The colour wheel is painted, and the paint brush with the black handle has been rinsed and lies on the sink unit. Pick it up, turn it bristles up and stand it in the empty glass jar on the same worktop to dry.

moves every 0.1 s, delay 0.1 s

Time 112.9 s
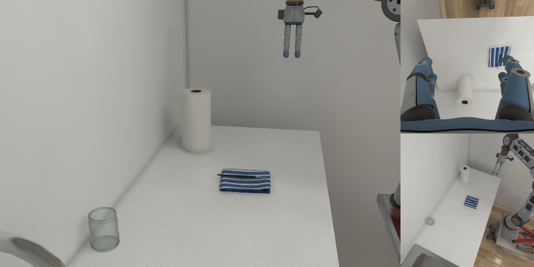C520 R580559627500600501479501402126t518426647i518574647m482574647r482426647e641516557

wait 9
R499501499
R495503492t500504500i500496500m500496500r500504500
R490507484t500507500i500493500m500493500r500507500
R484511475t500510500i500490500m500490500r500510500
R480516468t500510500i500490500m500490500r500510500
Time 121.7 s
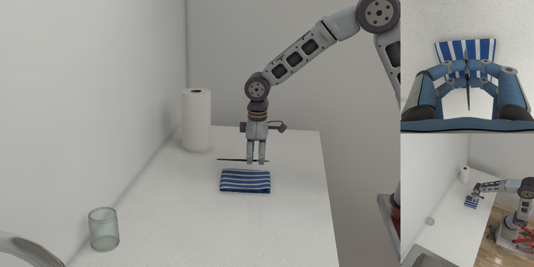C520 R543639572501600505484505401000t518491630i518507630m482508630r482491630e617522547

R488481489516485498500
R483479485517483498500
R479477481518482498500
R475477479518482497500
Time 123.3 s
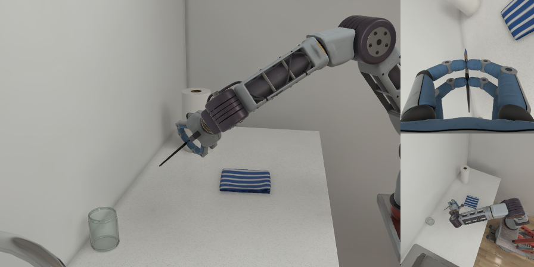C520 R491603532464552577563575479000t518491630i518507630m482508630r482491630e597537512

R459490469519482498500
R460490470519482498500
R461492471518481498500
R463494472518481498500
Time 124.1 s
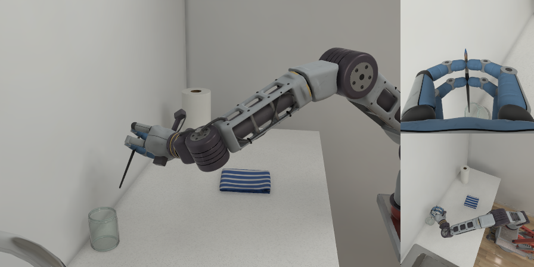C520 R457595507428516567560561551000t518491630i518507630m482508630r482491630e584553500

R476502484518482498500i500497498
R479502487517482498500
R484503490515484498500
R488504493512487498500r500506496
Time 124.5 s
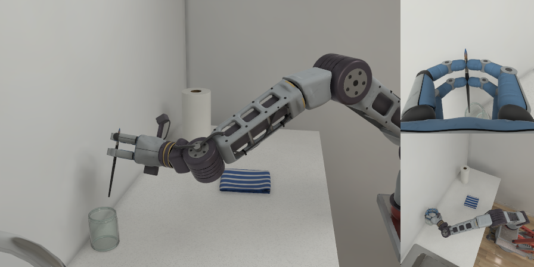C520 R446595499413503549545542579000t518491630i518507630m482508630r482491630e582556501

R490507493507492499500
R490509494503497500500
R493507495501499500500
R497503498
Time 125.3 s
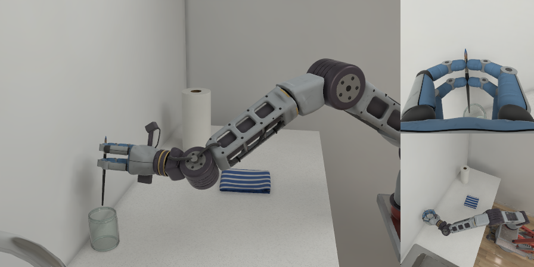C520 R440598495407500537535531588000t518491630i518507630m482508630r482491630e579560502

R500513503500501502500
R499522502501501502500
R499526501501501502500
R500531500
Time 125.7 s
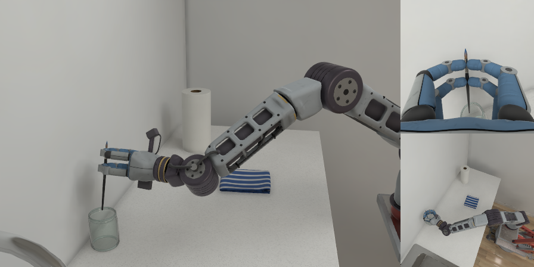C520 R440603496408497538535531588000t518491630i518507630m482508630r482491630e577562501

R500532499t500501499
R500530499
R499527499
R500522499
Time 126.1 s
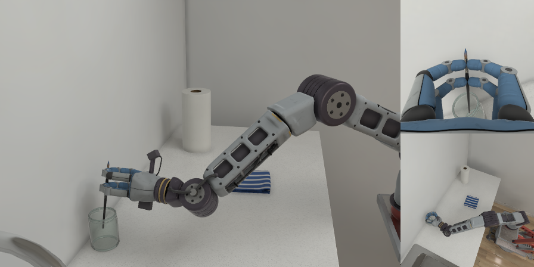C520 R440617496408497538536531588000t518491630i518507630m482508630r482491630e573570500

R500518500
R500512500
R500509500
R500505500
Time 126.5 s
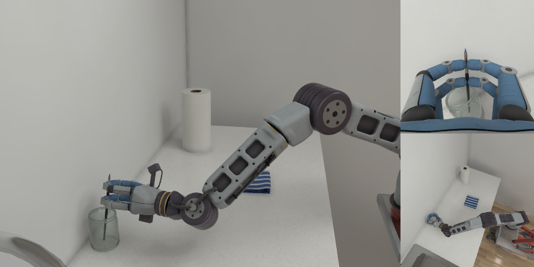C520 R440624496408496538536532588000t518491630i518507630m482508630r482491630e571574499

hold
hold
Ri500498499m500497499r500503498
R501500499t500499500i500499500m500499500r500501500
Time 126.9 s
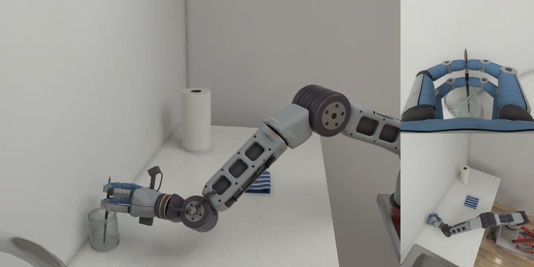C520 R440625496408497538535532588000t518491630i518507630m482508630r482491630e571575499

Ri500501500m500501500r500499500
R502500499t500499500
R505499498t500499500i500502500m500501500r500499500
R509497496t500498500i500502500m500502500r500499500
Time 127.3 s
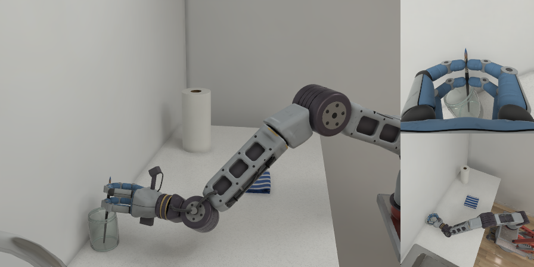C520 R441625495408497538536532588002t518490630i518508630m482509630r482490631e571575499

R514494494t500495500i500506500m500506500r500495500
R519492492t500492500i500510500m500509500r500492500
R526488489t500489500i500512500m500511500r500489500
R530486488t500489500i500513500m500512500r500488500
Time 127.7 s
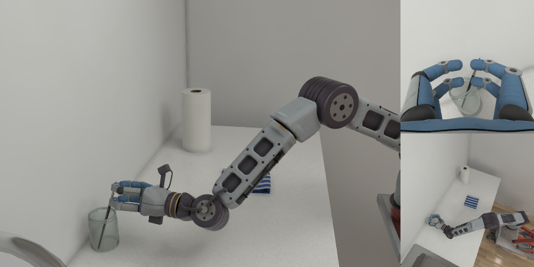C520 R447623492408497538535532588015t518483630i518515630m482516630r482484630e574569497

R529484488t500489500i500513500m500512500r500488500
R525486490t500489502i500512501m500512501r500488501
R520489492t500490506i500512506m500511506r500488506
R514492494t500494504i500508505m500508505r500492505
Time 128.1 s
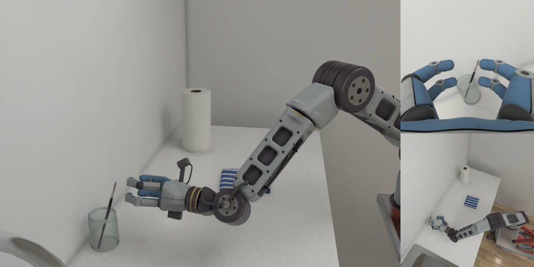C520 R459617488408497538535532588044t518469631i518530631m482530631r482470631e582560495

R507496497
hold
hold
hold
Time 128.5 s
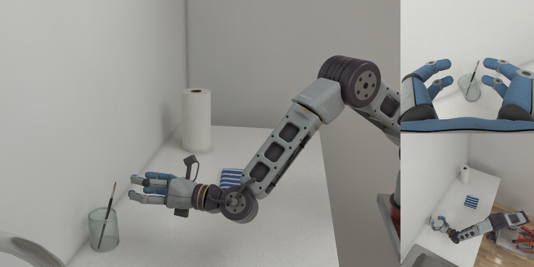C520 R462615486408497538535532588054t518465635i518536636m482536636r482464636e585556495

Rt500499501
hold
hold
hold
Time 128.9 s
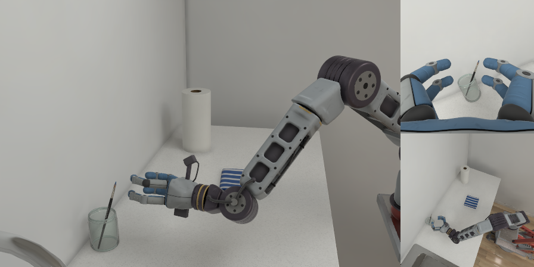C520 R462615486408497538535532588055t518464636i518536636m482536636r482464636e584557494

hold
hold
hold
hold
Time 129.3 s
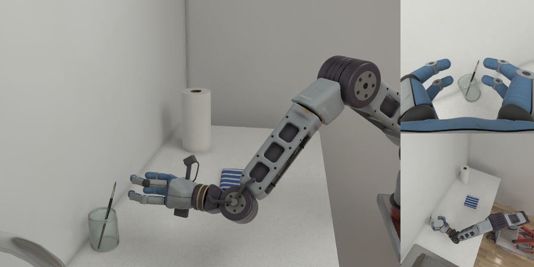C520 R462615486408497538535532588055t518464636i518536636m482536636r482464636e584557494

done
